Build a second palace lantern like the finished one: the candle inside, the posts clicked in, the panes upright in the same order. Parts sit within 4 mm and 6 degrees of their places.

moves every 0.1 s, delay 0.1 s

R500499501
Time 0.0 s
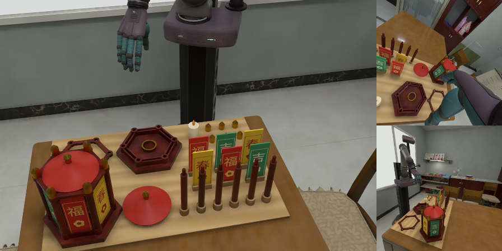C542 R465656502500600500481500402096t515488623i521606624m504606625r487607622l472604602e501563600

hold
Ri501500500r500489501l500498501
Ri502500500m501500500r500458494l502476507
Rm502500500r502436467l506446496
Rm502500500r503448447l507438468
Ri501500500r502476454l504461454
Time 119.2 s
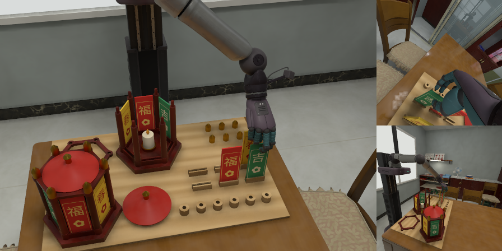C542 R554702458500600500519500402024t515527624i524566625m506566625r490540566l479539560e475598502

hold
hold
Rt500504500i498498500m499497500
Rt501510498i498495499m499495498
Rt501511497m499495498
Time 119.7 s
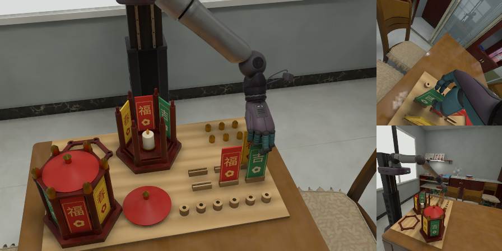C542 R554703458500600500519500402023t515528624i524566625m506566625r490540566l479539560e476599502

Rt501511497i500495499m499495498
Rt501509498i500495499m499495498
Rt501507499i500495499m499495498
Rt501507498i499495498m500495497
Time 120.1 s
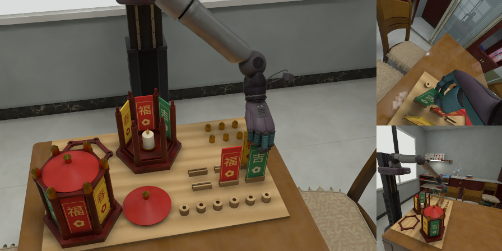C542 R554703458500600500519500402004t516541621i522559624m505559623r490540566l479539560e476599502

Rt501508497i499495498m500495497
hold
hold
R499486501
R499472501
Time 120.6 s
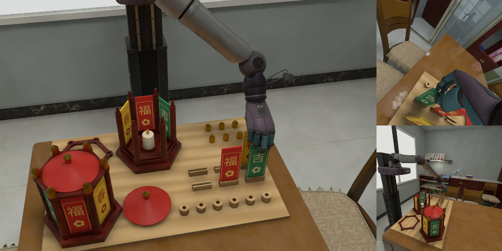C542 R554703458500600500519500402000t517543621i522558624m504558621r490540566l479539560e476599502

R499452501e488469500
R499438501e486462501
R498429501
R499425501
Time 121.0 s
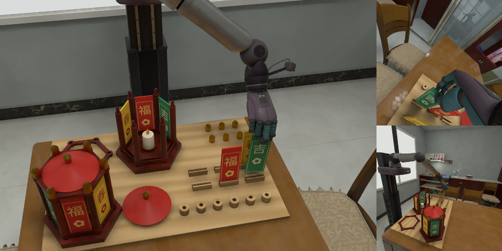C542 R554692458500600500519500402000t517543621i522558624m504557621r490540566l479539560e473591502

R499424502
R496424502500501500500e484455510
R486429504500503500500e478458511
R470438506500507500500
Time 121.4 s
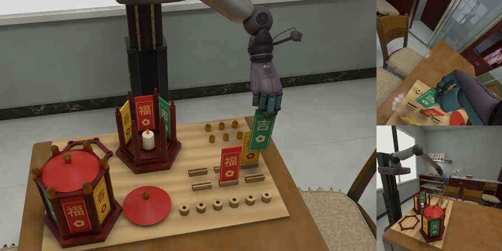C542 R554668458500600500519500402000t517543621i522558624m504557621r490540566l479539560e468576504

R452454509500512500500
R438468511500516500500
R430479512500518500500
R427484512500519500500e456473519
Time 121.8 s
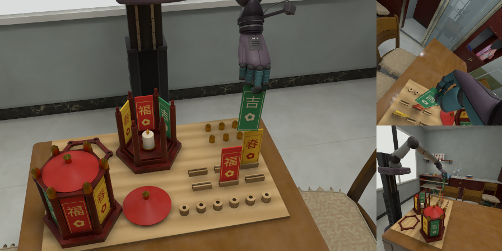C542 R542652460500600499509499400000t517543621i522558624m504557621r490540566l479539560e458563509

R426486513500520500500e456475521
R425486513500520500500e457476524
R425486513500520500500e459475527
R425486513500520500500e460475530
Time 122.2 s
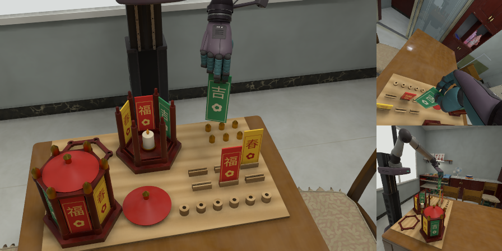C542 R519647464501600499487499401000t517543621i522558624m504557621r490540566l479539560e444554515

R425486513499520500500e462476532
R426486514499519500500
R426486514499519500500
R426486514500519500500
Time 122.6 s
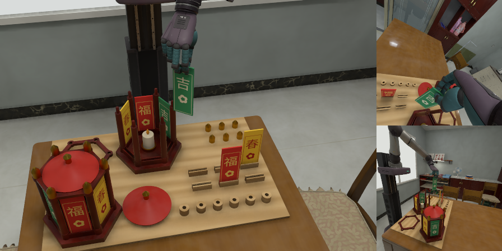C542 R495643467501600498466498406000t517543621i522558624m504557621r490540566l479539560e431546525

R426486513500520500500e471480540
R426487513500520500500e473482541
R427489513500520500500e475485540
R430495513500519500500e479489535
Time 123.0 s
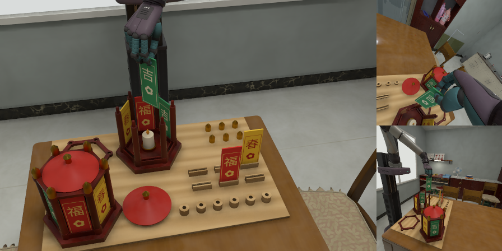C542 R472638471501600497447498415000t517543621i522558624m504557621r490540566l479539560e421539538

R444513510500515500500e482501517
R461534508500510500500e486514496
R479550504e489527477
R491558502e491535467
